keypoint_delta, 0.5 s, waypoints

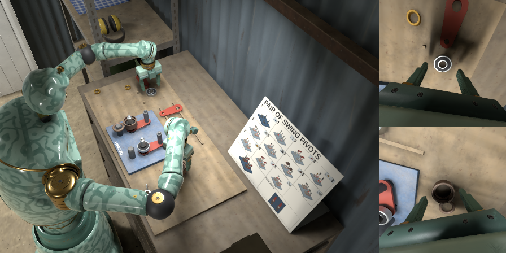R -54 1167 826, 0 100 0, 84 0 -55, 78. L -199 1164 1278, 0 100 0, 88 0 47, 70. Base. Camera 1233, -1 75 66, 100 1 0

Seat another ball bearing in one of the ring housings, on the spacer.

R500535500500500500499500498 L500500500 B500500500
